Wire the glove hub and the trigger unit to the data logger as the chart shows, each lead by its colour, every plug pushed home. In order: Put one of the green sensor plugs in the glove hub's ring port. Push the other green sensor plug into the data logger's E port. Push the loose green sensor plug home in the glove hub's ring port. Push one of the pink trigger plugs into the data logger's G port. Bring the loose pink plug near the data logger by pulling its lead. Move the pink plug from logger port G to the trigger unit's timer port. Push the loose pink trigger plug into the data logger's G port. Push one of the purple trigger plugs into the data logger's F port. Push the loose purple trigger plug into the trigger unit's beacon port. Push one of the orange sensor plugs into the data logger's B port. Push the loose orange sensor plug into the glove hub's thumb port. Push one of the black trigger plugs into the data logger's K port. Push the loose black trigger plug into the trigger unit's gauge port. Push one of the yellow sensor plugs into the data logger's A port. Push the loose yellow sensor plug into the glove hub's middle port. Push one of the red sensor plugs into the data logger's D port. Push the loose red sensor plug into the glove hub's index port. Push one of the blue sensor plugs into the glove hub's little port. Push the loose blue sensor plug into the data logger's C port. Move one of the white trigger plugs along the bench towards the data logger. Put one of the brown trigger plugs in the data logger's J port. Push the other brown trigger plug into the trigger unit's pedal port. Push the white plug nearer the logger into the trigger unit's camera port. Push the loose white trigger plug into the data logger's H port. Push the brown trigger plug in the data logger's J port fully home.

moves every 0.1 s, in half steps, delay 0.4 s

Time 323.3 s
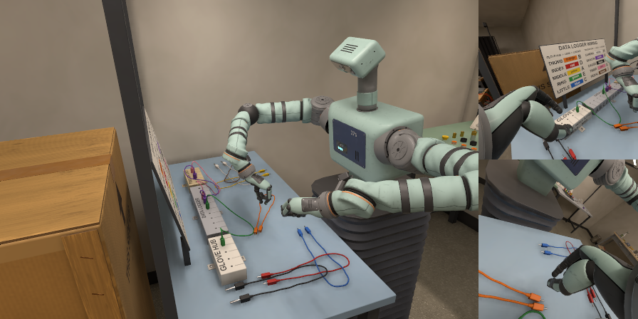C524 R515649496503600505576501436000t512531604i513548605m505537563e508588578 L529619427481577561598521504014t513480604i513442605m505464562e630577382

R493484509500572500500
R493484509499570498500
R495486509499566498500
R498488505499552498500
R500490504499534498500
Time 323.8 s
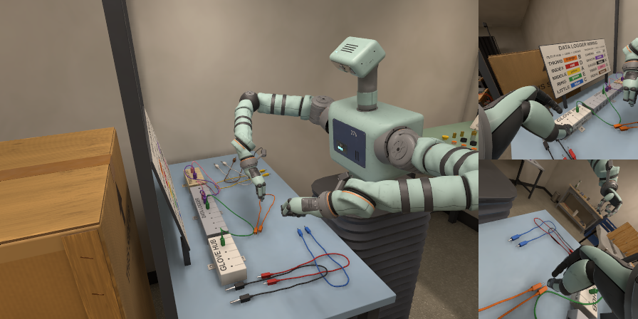C524 R512646499507600502516501401000t512531604i513548605m505537563e512574588 L529619427481577561598521504014t513480604i513442605m505464562e630577382

R500494504500516500500
R499498503
hold
hold
hold
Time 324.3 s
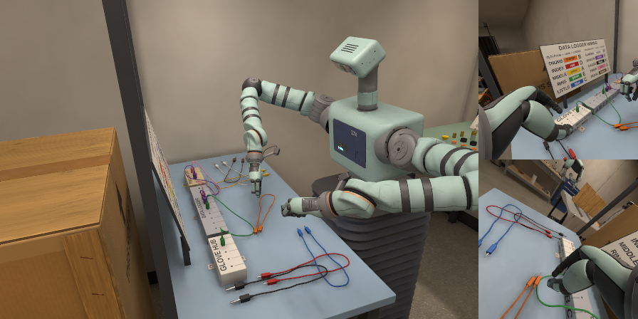C524 R511643500509600498469501405000t512531604i513548605m505537563e514565588 L529619427481577561598521504014t513480604i513442605m505464562e630577382

Re496522510
Re493558525
Re493572531
Re497572523
Re498574522
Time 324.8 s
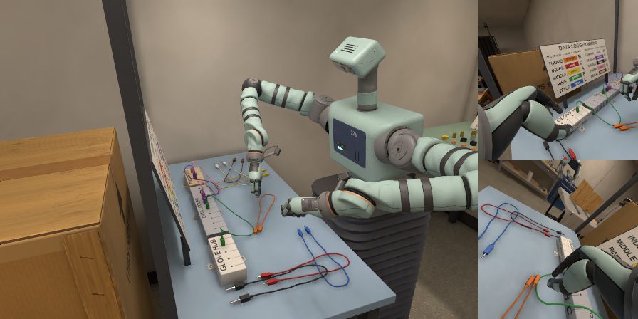C524 R511643500508600498469501405000t512531604i513548605m505537563e513567589 L529619427481577561598521504014t513480604i513442605m505464562e630577382

Re501578517
Re503580514
Re506566508
R502498504498502501500
hold
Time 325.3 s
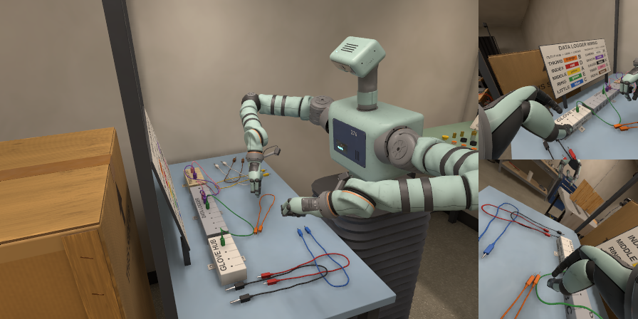C524 R511643500508600498469501405000t512531604i513548605m505537563e513587596 L529619427481577561598521504014t513480604i513442605m505464562e630577382

R503496501500500500500
hold
Rt500499500
R501500502499504498500
R501502502498512494500
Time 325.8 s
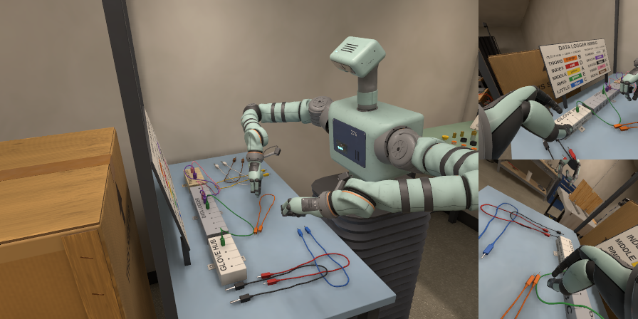C524 R511643500508600498469501405000t512531604i513548605m505537563e514595597 L529619427481577561598521504014t513480604i513442605m505464562e630577382

R501508502494522490500
R502514504491534484500
R503518503488544481500
R503522503485552480500
R504522505481556480500
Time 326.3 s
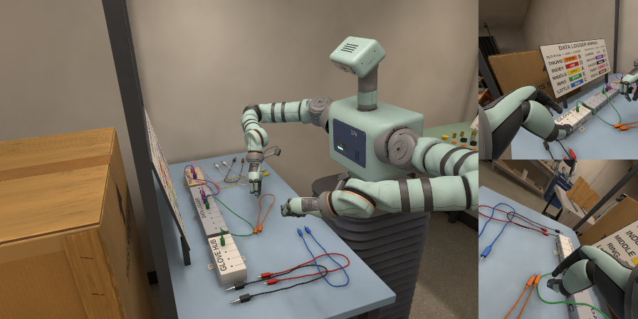C524 R511645500513599495460500408000t512530604i513548605m505537563e514597597 L529619427481577561598521504014t513480604i513442605m505464562e630577382

R505518507479556481500
R505516507476556484500
R507516506475556487500
R507514506474556489500
R508516503473556492500
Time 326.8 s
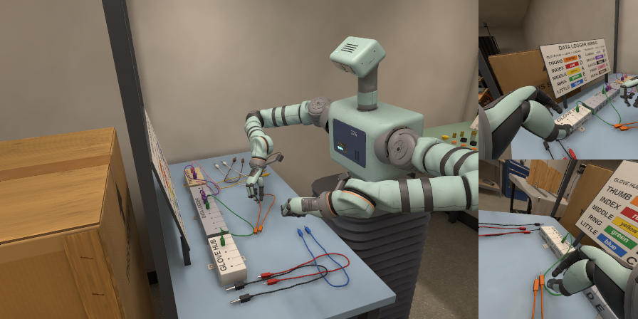C524 R512650499523593471421500438000t512530604i513548605m505537563e518607602 L529619427481577561598521504014t513480604i513442605m505464562e630577382

R510522503472556494500
R510526504471558497500
R510528504472554501500
R512532502476548504500e590606472
R509526501482536503500e586588473
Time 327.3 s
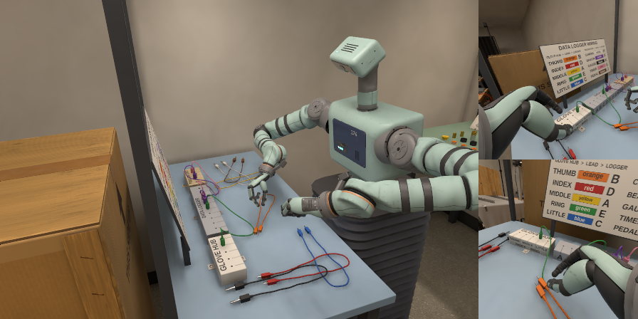C524 R513655499508579439401500488000t512530604i513548605m505537563e528628603 L529619427481577561598521504014t513480604i513442605m505464562e630577382

R507518501488524503500e563556479
R504510500494512502500e534528488
hold
hold
hold
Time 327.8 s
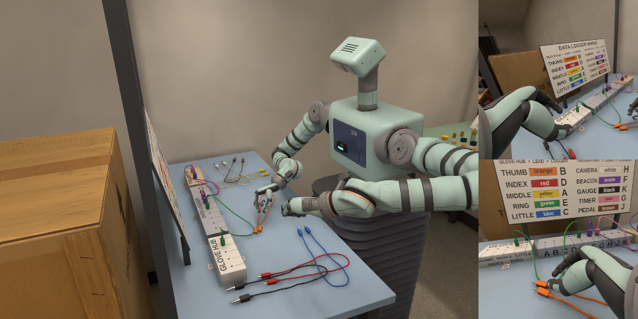C524 R514662499480565427404500526000t512530604i513548605m505537563e548652598 L529619427481577561598521504014t513480604i513442605m505464562e630577382

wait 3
R501506502
R501518502e518510501
R502530504e529516501
R502538504e521510504
R501538502e510504504
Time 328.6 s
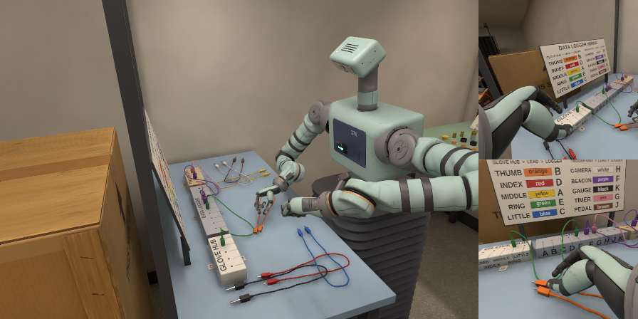C524 R514663499479564427404500528000t512530604i513548605m505537563e550653597 L529619427481577561598521504014t513480604i513442605m505464562e629577382

R501532502e506500504
R501522502e503500501
R502512499e499500498
R500502496
R498498490500498500500
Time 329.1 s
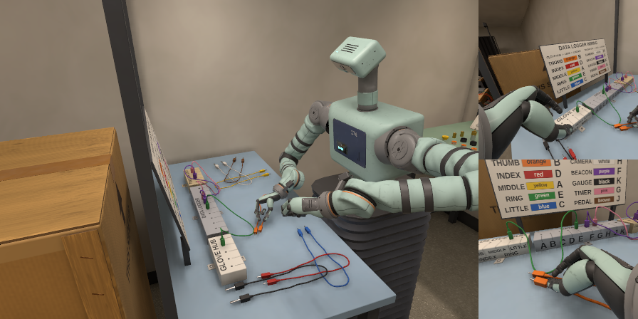C524 R514672499479564427404500528000t512530604i513548605m505537563e555655598 L529619427481577561598521504014t513480604i513442605m505464562e629577382

R499498481500490500500
R501498476500480500500
R502498473500474500500
R503496471498470501500e450468503
R506496472498468501500t500499501
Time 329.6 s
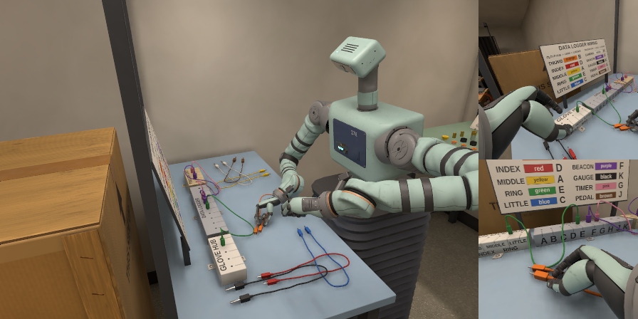C524 R514675497480564426404500526000t513530604i513548605m505537563e553655596 L529619427481577561598521504014t513480604i513442605m505464562e629577382

R506496474500466500500
R509496475500466500500
R512492476500470500500
R507480486500476500500
R505468496499482498500e462458503
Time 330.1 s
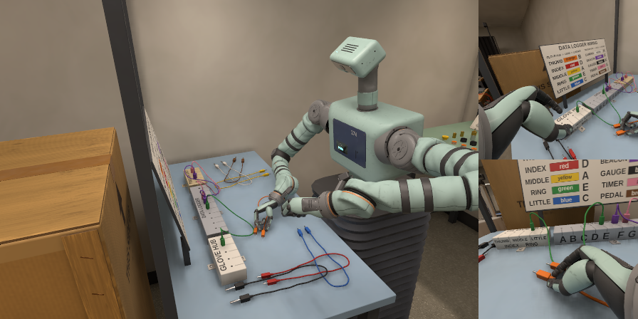C524 R515675489500564423400499500000t513530604i513549605m505537563e541647597 L529619427481577561598521504014t513480604i513442605m505464562e629577382

R500456506499490498500e467458509
R497448514e477466514
R499456513e485474511
R499470509
R502484504
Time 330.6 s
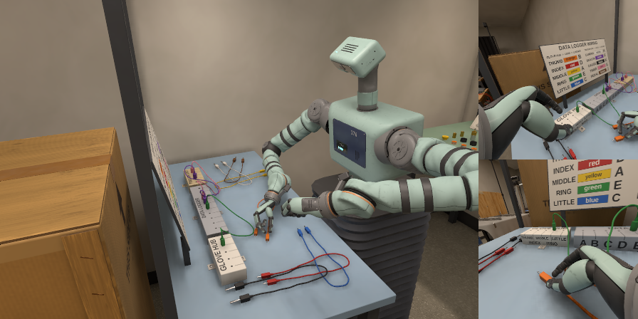C524 R517671484517564425403500477001t513529605i513549605m505537563e531637597 L529619427481577561598521504014t513480604i513442605m505464562e630577382

R502494504
hold
hold
hold
hold
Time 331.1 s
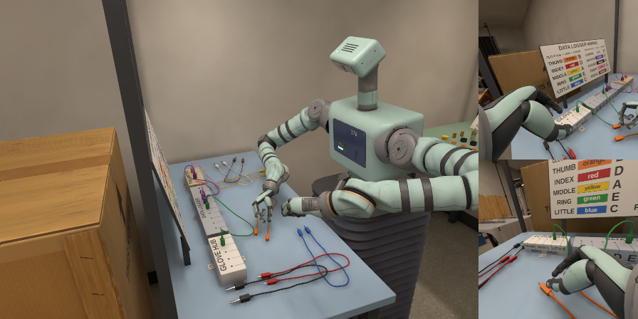C524 R517663486518564425403500477001t513529605i513549605m505537563e529633599 L529619427481577561598521504014t513480604i513442605m505464562e630577382

hold
R503486503500506500500t499495499i499506500
R507476506500516500500t499492499i499509500
R508474510500528500500
R512478513501536502500t500495500
R512494513501538502500
R511512511500534500500
